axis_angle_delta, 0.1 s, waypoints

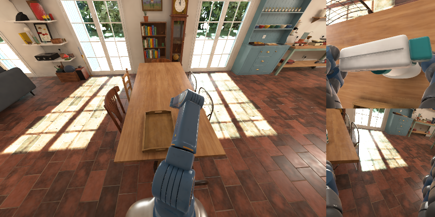R 386 -115 412, 44 90 -7, 89 -42 20, 115, tips 0 -72 116, 15 70 117, -15 70 117. L 272 779 236, 69 31 -65, 6 -93 -37, 94, tips 0 58 116, 15 -58 118, -15 -57 118. Camera -13 83 904, 6 74 -67, 100 -8 0

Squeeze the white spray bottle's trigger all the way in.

right position: 0.0 0.0 0.0
left position: 0.0 0.0 -0.1; rotation: 0.97 0.03 -0.26 0.3; gripper: 9.5; thumb: 0.0 0.1 0.0; index: 0.0 0.0 0.0; middle: 0.0 -0.1 0.0
